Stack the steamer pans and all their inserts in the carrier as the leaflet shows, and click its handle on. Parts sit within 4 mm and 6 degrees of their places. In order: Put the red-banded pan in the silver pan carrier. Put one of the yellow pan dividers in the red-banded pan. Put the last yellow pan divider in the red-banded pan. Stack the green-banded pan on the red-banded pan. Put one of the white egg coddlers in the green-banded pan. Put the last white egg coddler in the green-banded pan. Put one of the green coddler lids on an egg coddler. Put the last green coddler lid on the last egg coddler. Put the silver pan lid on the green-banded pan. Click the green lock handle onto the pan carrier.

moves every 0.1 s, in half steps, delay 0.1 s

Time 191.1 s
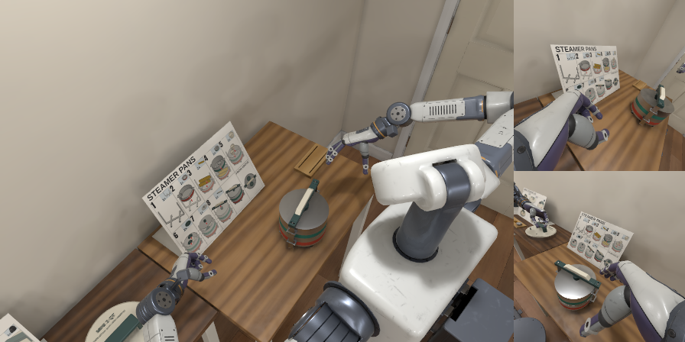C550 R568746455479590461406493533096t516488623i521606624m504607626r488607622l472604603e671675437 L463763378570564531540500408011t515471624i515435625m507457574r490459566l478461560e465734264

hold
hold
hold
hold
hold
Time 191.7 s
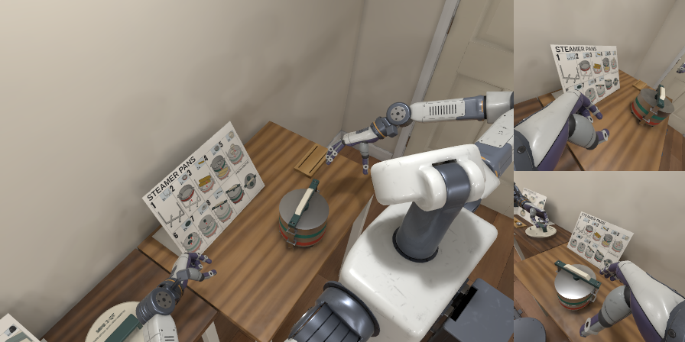C550 R568746455479590461406493533096t516488623i521606624m504607626r488607622l472604603e671675437 L463763378570564531540500408011t515471624i515435625m507457574r490459566l478461560e465734263

hold
hold
hold
hold
hold
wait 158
done
